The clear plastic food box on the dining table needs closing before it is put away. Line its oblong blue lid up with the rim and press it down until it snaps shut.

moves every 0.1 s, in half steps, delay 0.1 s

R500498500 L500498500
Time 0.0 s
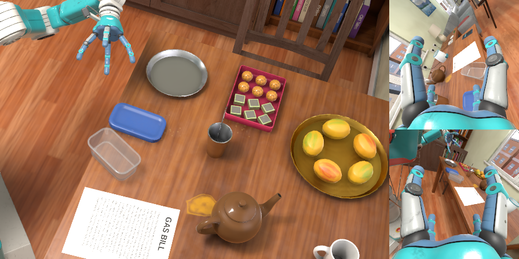C554 R391844426565520573565535433126t500427623i572500623m500572623r428500623e306867424 L485843554501518402400505500126t500573623i573500623m500427623r427500623e430880617

Lt500503499i503500499m500497499r497500499
Lt500512494i512500494m500488494r488500494
R499496502 L499498502t500523485i523500485m500477485r477500485
Lt500527480i528500479m500472479r472500479
Lt500521482i523500480m500477480r477500480
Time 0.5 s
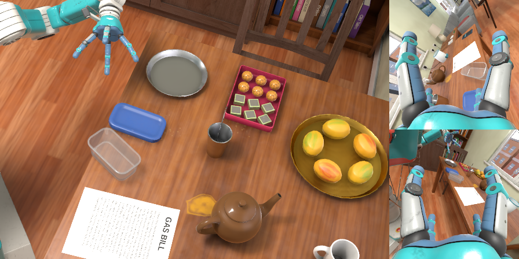C554 R391844426565520573565535433126t500427623i572500623m500572623r428500623e306867424 L485843554501518402400505500126t500593611i591500612m500409612r409500612e430880617

hold
Lt500505494
hold
Lt500501499i501500500m500499500r499500500
L503500499507498503500t500492507i491500508m500509508r509500508
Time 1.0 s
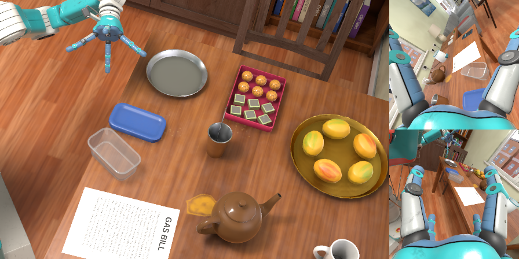C554 R391844426565520573565535433126t500427623i572500623m500572623r428500623e306867424 L485843554501518402400505500126t500605599i604500601m500396601r396500601e430880617

L510506497517494505500t500488510i487500511m500513511r513500511
L519514495527492509500t500490508i487500510m500513510r513500510
L527522492532490511500t500496502i489500507m500511507r511500507
L534528490535490510500i495500503m500505503r505500503
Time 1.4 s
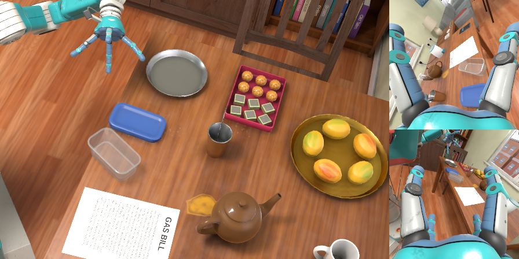C554 R391844426565520573565535433126t500427623i572500623m500572623r428500623e306867424 L488846553504533406400500496126t500590614i591500611m500409611r409500611e434873622

L535534488537490510500t500503495i496500502m500504502r504500502
L537538489537490510500t500495503i498500502m500502502r502500502
L534538490537488510500t500497502i497500502m500503502r503500502
L532540491537488510500t500496503i488500507m500512507r512500507
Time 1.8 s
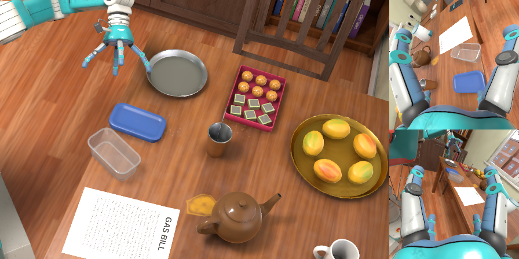C554 R391844426565520573565535433126t500427623i572500623m500572623r428500623e306867424 L496855551507557418401495488126t500590612i586500614m500414614r414500614e442863626

L530542490535490510500t500496503i499500501m500501501r501500501
L530542490534490512500t500492505i491500505m500509505r509500505
L529544492536488512500t500497502i505500497m500495497r495500497
L527546492537488510500
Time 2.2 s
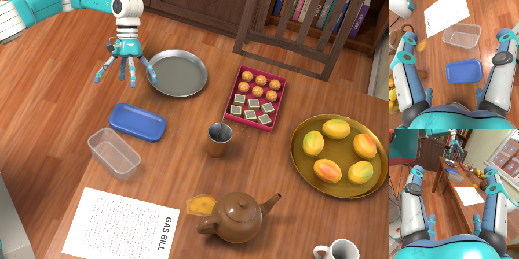C554 R391844426565520573565535433126t500427623i572500623m500572623r428500623e306867424 L502865549507577436403491478126t500584616i580500619m500420619r420500619e451853627

L523546490537490510500
L520548493537490510500
L519548495535490510500
L517550494535490510500
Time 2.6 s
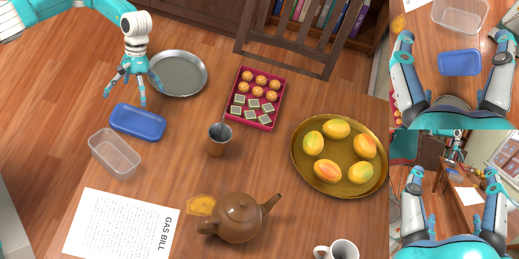C554 R391844426565520573565535432126t500427623i572500623m500572623r428500623e306867424 L507876548504592460406490468126t500585615i585500616m500415616r415500616e462844623

L514552493537488510500
L509550495537488510500
L506544496535490510500
L505534498531492508500
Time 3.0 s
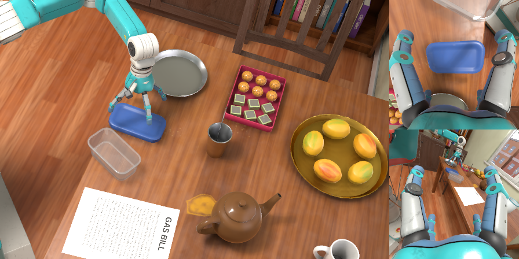C554 R391844426565520573565535432126t500427623i572500623m500572623r428500623e306867424 L510887547499599486410493458126t500585615i585500615m500415615r415500615e473835615

L503522499525492508500
L500512500517494505500
hold
hold
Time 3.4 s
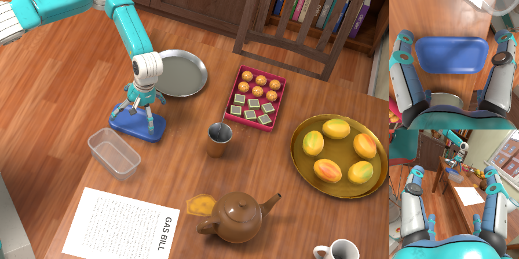C554 R391844425565520573565535432126t500427623i572500623m500572623r428500623e306867424 L511892547495600503412497452126t500585615i585500615m500415615r415500615e479830609

hold
hold
L499496502
hold
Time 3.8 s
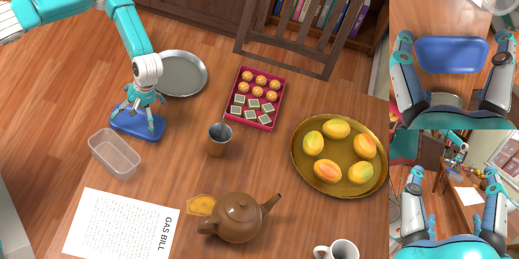C554 R391844426565520573565535433126t500427623i572500623m500572623r428500623e306867424 L511892547495600502412496452126t500585615i585500615m500415615r415500615e479830609

L497496501
hold
hold
L499500502
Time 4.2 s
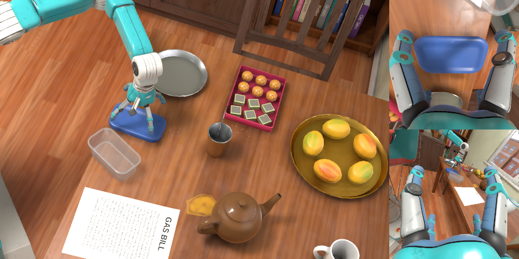C554 R391844426565520573565535433126t500427623i572500623m500572623r428500623e306867424 L510892547495600502412496452126t500585615i585500615m500415615r415500615e478830609

L500514500
L501530498
L501540498
L500544500
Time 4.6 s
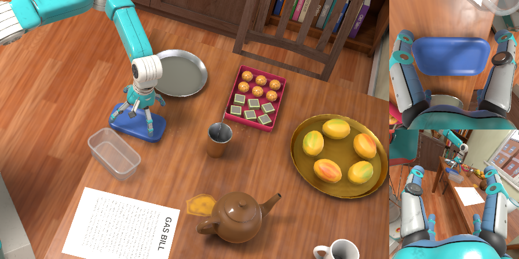C554 R391844426565520573565535433126t500427623i572500623m500572623r428500623e306867424 L510897546495600502412496453126t500585615i585500615m500415615r415500615e479832608

L500538500
L500528500t500496503i497500503m500503503r503500503
L499516502t500489507i489500507m500511507r511500507
L499508502t500489507i488500507m500512507r512500507
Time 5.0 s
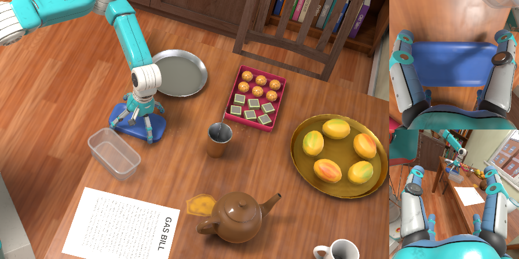C554 R391844426565520573565535433126t500427623i572500623m500572623r428500623e306867424 L510904546494600502412496453126t500583616i584500616m500416616r416500616e479834607

Lt500489506i486500506m500514506r514500506
Lt500496501i498500501m500502501r502500501
Lt500493502i484500506m500517506r517500506
Lt500482505i467500508m500534508r535500508
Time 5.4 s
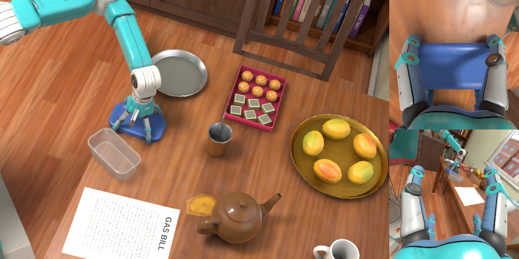C554 R391844426565520573565535433126t500427623i572500623m500572623r428500623e306867424 L510905546495600502412496453126t500576621i578500620m500422620r422500620e479835607

L499496502t500474506i453500506m500548506r549500506
L499482502499500502500t500474506r546500506
L499462497499502502500m500544505
L493436484498510499500
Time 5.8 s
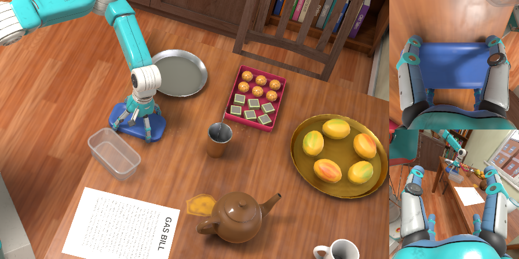C554 R391844426565520573565535433126t500427623i572500623m500572623r428500623e306867424 L511903546494600502412496453126t500574622i575500622m500426622r426500622e479833607

L485418468499518497500
L474418446499526497500
L465426426499530497500
L460444411497530497500e534436438
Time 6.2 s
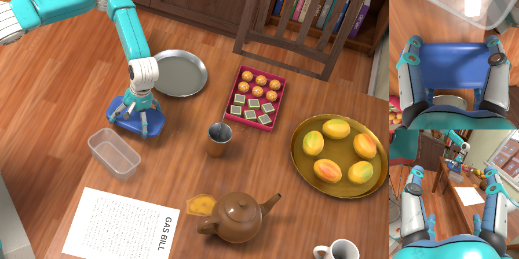C554 R391844426565520573565535433126t500427623i572500623m500572623r428500623e306867424 L507887538496600502406497466126t500575622i574500622m500426622r426500622e483825602

L459464410497528497500e530422430
L466482428498524499500e524440436
L476492447498520499500e520496456
L479498455496518499500e520550471
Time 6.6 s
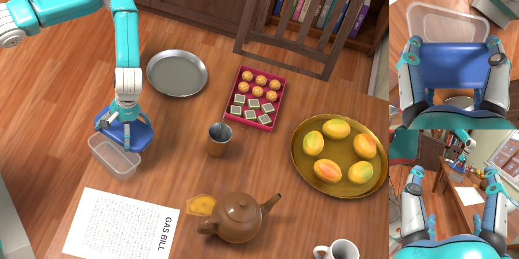C554 R391844425565520573565535433126t500427623i572500623m500572623r428500623e306867424 L499881521499600502401499486126t500575622i574500622m500426622r426500622e489815590

L480500459496518499500
L484498465498518499500
L490496481498512499500
L496498494t500474505i456501505r544501505
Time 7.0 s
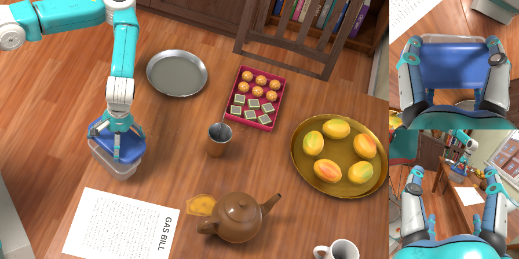C554 R391844425565520573565535433126t500427623i572500623m500572623r428500623e306867424 L495881512500600500400500499126t500575622i574500622m500426622r426500622e492824585

Li456501505r544501505
L499498502500500500500i456501505r544501505
Li456502505r544502505
L494504500503502493500i456502505r544502505
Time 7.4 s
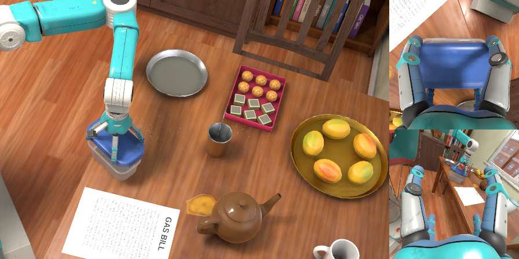C554 R391844425565520573565535433126t500427623i572500623m500572623r428500623e306867424 L495881512500600500400500500126t500574621i574500622m500426622r426500622e492824585

L488514497506502485500i456502505r544502505
L486522497507502481500i456502505r544502505
L492530499505502483500i456502505r544502505
L496530500i456502505r544502505
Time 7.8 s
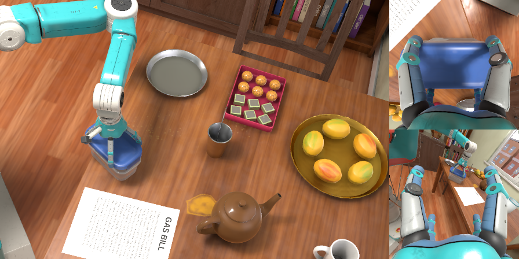C554 R391844425565520573565535433126t500427623i572500623m500572623r428500623e306867424 L493886512512599504401512501126t500574621i574500622m500426622r426500622e493829582

L499524502501500496500i456502505r544502505
L500514500t500473505i456502505r544502505
Li456502505r544502505
L503500499499500502500i456502505r544502505
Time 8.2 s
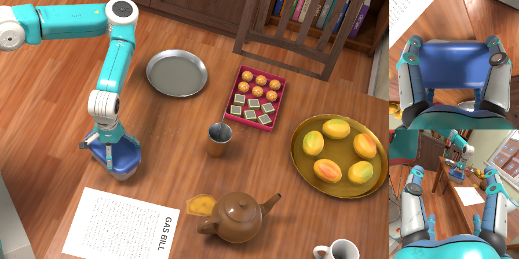C554 R391844425565520573565535433126t500427623i572500623m500572623r428500623e306867424 L493890511514599505401514501126t500574621i574500622m500426622r426500622e493832581

L503500499501500503500i456502505r544502505
L503502499505500504500i456503505r544503505
L504502500506500507500i456503505r544503505
L506500502i456503505r544503505
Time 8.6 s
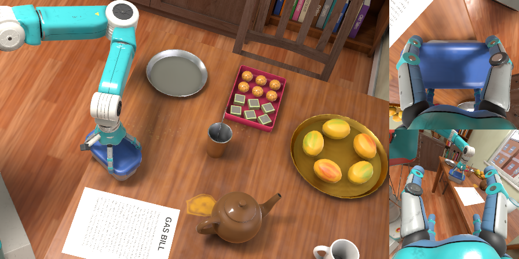C554 R391844425565520573565535433126t500427623i572500623m500572623r428500623e306867424 L494890511510599508401510502126t500574621i574500622m500426622r426500621e493833580

L504500506i456503505r544503505
L503500508499500502500i456503505r544503505
L504500506495500507500i457503505r544503505
L505504504490500509500i457503505m500543505r544503505
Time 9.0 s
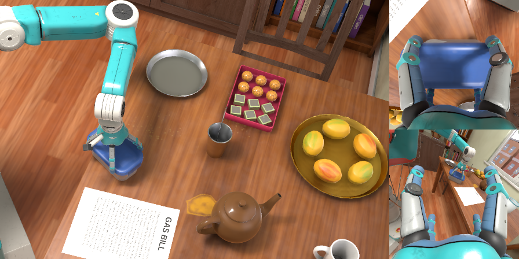C554 R391844425565520573565535433126t500427623i572500623m500572623r428500623e306867424 L495891512507600507400507502126t500574621i574500622m500426622r426500622e493832581

L503508503487498510500i457503505r544503505
L500510504491500507500i457503505r544503505
L501510503497500503500i457503505r544503505
L499512502i457503505r544503505
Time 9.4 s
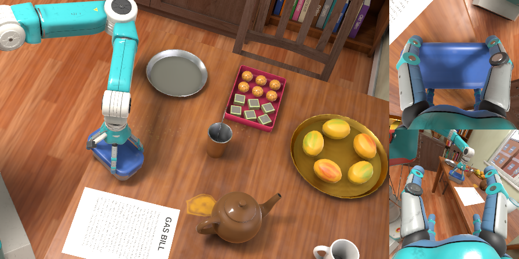C554 R391844426565520573565535433126t500427623i572500623m500572623r428500623e306867424 L496893512502600500400502501126t500574621i574500622m500426622r426500621e492831584

L499516502i457503505r544503505
L499518502i457504505r544504505
L499520502i457504505r544504505
Lt500474506i455500505m500545505r545500505
hold
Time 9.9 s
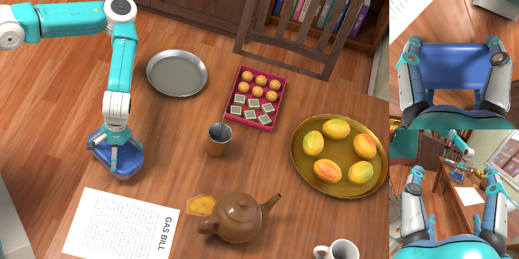C554 R391844426565520573565535433126t500427623i572500623m500572623r428500623e306867424 L496893512502600500400502501126t500575621i574500621m500426622r426500621e492832584

hold
L499508502t500484504i473500506m500527506r527500506
L499500502t500497501i495500502m500504502r504500502
L499500502t500501500i501500500m500499500r499500500
Lt500502500i502500500m500498500r498500500
L499498502t500503499i502500499m500498499r498500499
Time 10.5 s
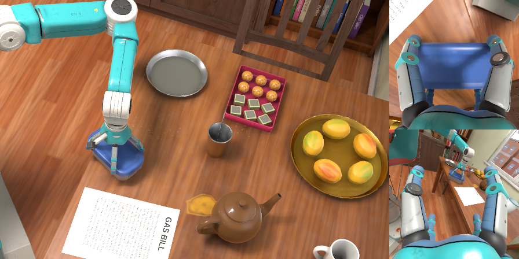C554 R391844426565520573565535433126t500427623i572500623m500572623r428500623e306867424 L496893512502600501400502501126t500578620i578500620m500422620r422500620e492831584

L499496502t500505498i503500498m500496498r496500498
L499484502t500511492i510500492m500489492r490500492
L499466502498500499500t500508494i511500492m500489492r492500494
L500442500493500491500t500504497i506500496m500494496r495500497
L497426501489500480500i501500499m500500499
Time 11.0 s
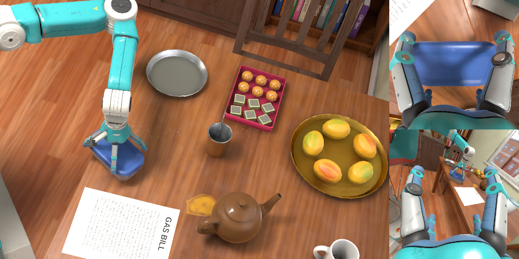C554 R391844425565520573565535433126t500427623i572500623m500572623r428500623e306867424 L496889512503600500400503501126t500587614i587500614m500413614r414500615e491826585

L497424501486500477500t500498501i498500501m500502501
L497432503486500477500i498500502r501500501e478424521
L496438500487502478500i499500501m500501501r501500500e485474522
L496436500486502475500e493526529
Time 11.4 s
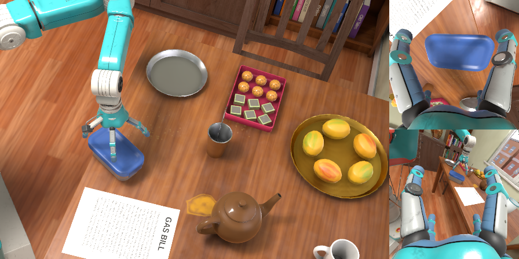C554 R391844426565520573565535433126t500427623i572500623m500572623r428500623e306867424 L496874512520597490402520500126t500585615i586500615m500414615r414500615e488812590

L497430501481500471500e494542532
L499440504481500473500e491530529
L499458504486500477500e493520517
L499480502493500486500e497512507
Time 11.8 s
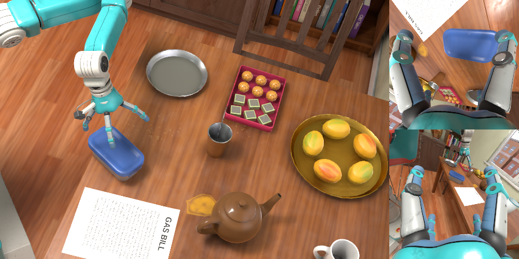C554 R391844426565520573565535433126t500427623i572500623m500572623r428500623e306867424 L495861512538590477408538496126t500585615i585500615m500415615r415500615e486819596

L500492500e500506500
hold
hold
hold
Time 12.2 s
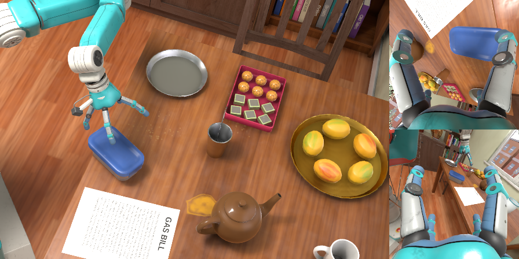C554 R391844426565520573565535433126t500427623i572500623m500572623r428500623e306867424 L496860512542588476409542495126t500585615i585500615m500415615r415500615e486820596

hold
hold
hold
hold
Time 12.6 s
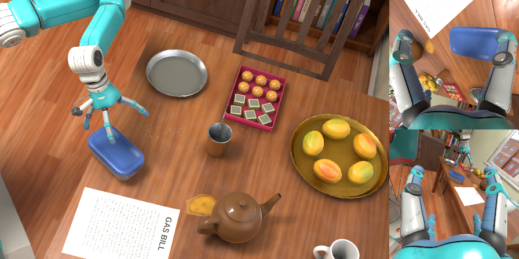C554 R391844426565520573565535433126t500427623i572500623m500572623r428500623e306867424 L496860512542588476409542495126t500585615i585500615m500415615r415500615e486820596

hold
hold
hold
hold
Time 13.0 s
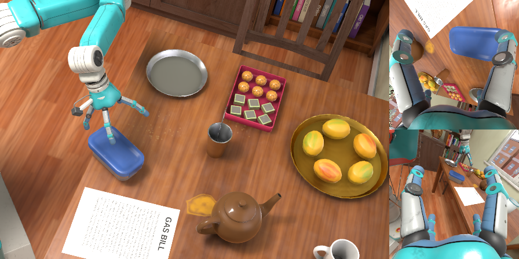C554 R391844426565520573565535433126t500427623i572500623m500572623r428500623e306867424 L496860512542588476409542495126t500585615i585500615m500415615r415500615e486820596

done
